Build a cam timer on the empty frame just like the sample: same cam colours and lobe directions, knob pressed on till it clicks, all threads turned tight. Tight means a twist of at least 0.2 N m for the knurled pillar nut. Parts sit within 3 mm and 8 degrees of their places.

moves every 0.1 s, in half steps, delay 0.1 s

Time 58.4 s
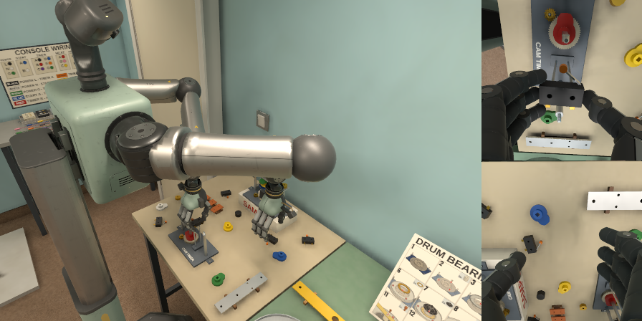C532 R525688444500600500427500432083t500449645i523550647m500550647r477550647e531578380 L456697459499600499579501561045t500531645i523475646m500469647r477474646e448593525

L496504504503500500500
L494508505
L494510503500498500500
L496510501
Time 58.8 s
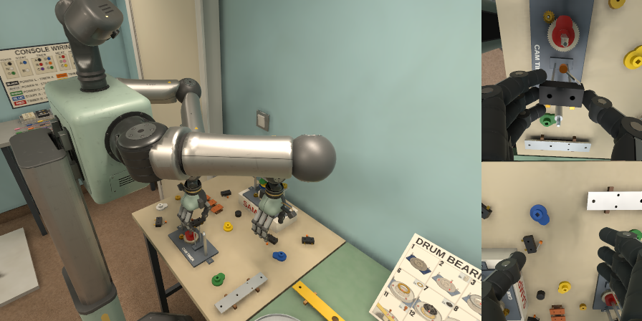C532 R525688443500600500427500432083t500449645i523550647m500550647r477550647e531578380 L456699460499600500579501562045t500531645i523475646m500469647r477474646e448594525

L497510500500500500500
L497506500
hold
hold
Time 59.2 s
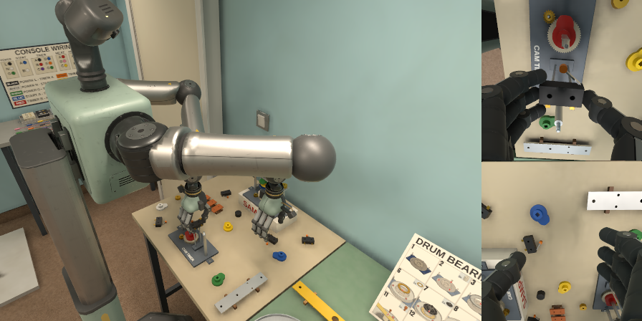C532 R525688443500600500427500432083t500449645i523550647m500550647r477550647e531578380 L455700460499600500579501562045t500531645i523475646m500469647r477474646e448596525

L497516500
L499536501
L497548500
L497554500
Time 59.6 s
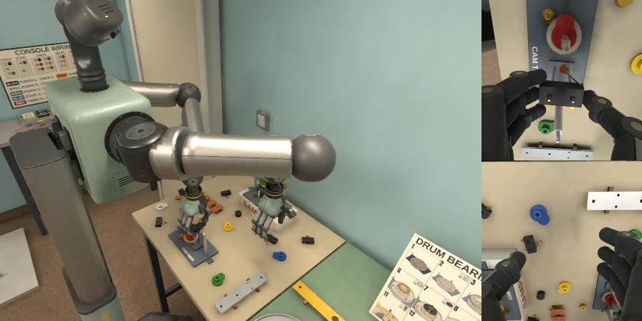C532 R525688443500600500427500432083t500449645i523550647m500550647r477550647e531578380 L456707460498600500579501562045t500531645i523475646m500469647r477474646e447600524

L497558500500500500500
L497558500
L496552501
L496546501
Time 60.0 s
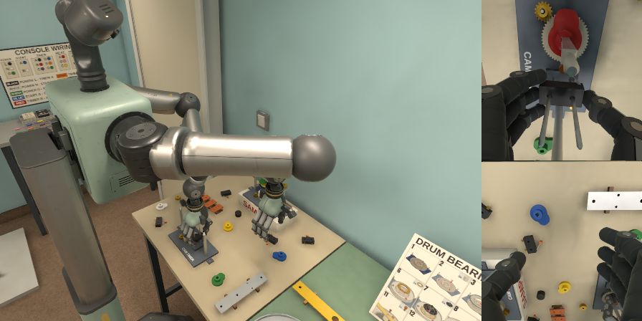C532 R525688443500600500427500432083t500449645i523550647m500550647r477550647e531578380 L456720460498600501579501562045t500531645i523475646m500469647r477474646e446609521

L496534501e487534501
L496522501e486532505
L496510501e490520504
Le496506501
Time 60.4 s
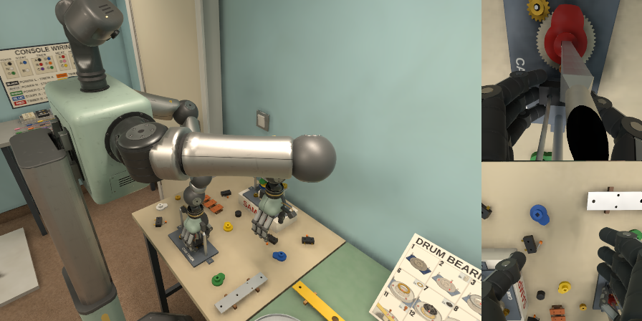C532 R525688443500600500427500432083t500449645i523550647m500550647r477550647e531579380 L455725460498600500579501562045t500531645i523475646m500469647r477474646e444615522

L499500501500500500500
hold
Lt500496499
L496498501t500497500m500505499
Lt500499500m500502500
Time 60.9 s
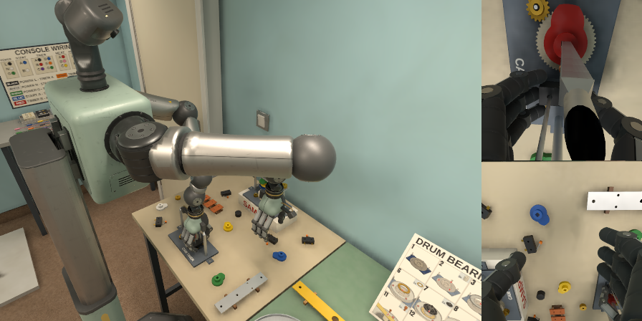C532 R525688443500600500427500432083t500449645i523550647m500550647r477550647e531578380 L455725460498600500579501562045t500532645i523475646m500469647r477474646e443615522

L497496500t500501500m500499500
L497494500i500499500r500499500
L497494500t500501500i500498500m500499500r500498500
L499490501t500501500m500499500
L499486501t500503500i500496500m500497500r500496500
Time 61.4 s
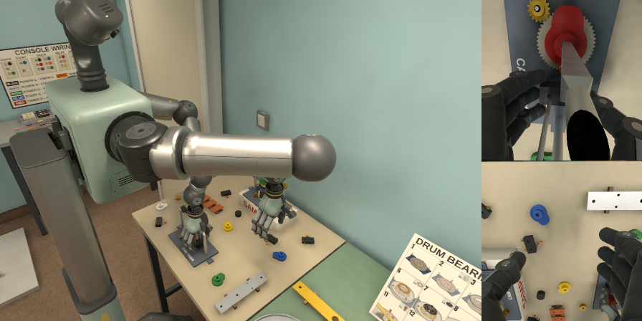C532 R525688444500600500427500432083t500449645i523550647m500550647r477550647e531578380 L455725460498600500579501562048t500533645i523474646m500467647r477473646e444614522

L497482500t500506500i500491500m500494500r500491500
L496482498i500491501
L497488500m500498500r500493501
Lt500502500
